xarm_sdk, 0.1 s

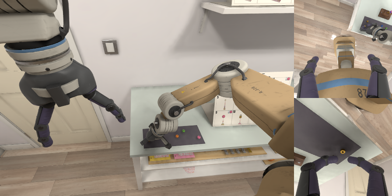R 395 -177 26, 35 11 -93, -30 95 0, 21, tips 0 -19 130, 0 18 131. L 283 23 384, 0 0 -100, 0 -100 0, 126, tips 0 75 146, 0 -74 147. Base. Camera 95 -35 608, 68 -29 -67, -40 -92 0
right.set_servo_cartesian([395.1, -176.6, 25.6, -180.0, 21.6, -162.7])
right.set_gripper_position(143)
right.move_thumb(0.0, -19.4, 130.1)
right.move_index(0.0, 18.4, 130.6)
left.set_servo_cartesian([283.5, 22.9, 383.6, -179.9, 0.1, 0.0])
left.set_gripper_position(850)
left.move_thumb(0.0, 74.6, 146.0)
left.move_index(0.0, -74.0, 146.6)
base.move(0.0, 0.0, 0.0)

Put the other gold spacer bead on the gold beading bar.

right.set_servo_cartesian([395.3, -177.0, 18.6, -180.0, 22.0, -162.5])
right.set_gripper_position(144)
right.move_thumb(0.0, -20.1, 129.9)
right.move_index(0.0, 19.0, 130.6)
left.set_servo_cartesian([283.4, 22.8, 383.6, -179.9, 0.1, 0.0])
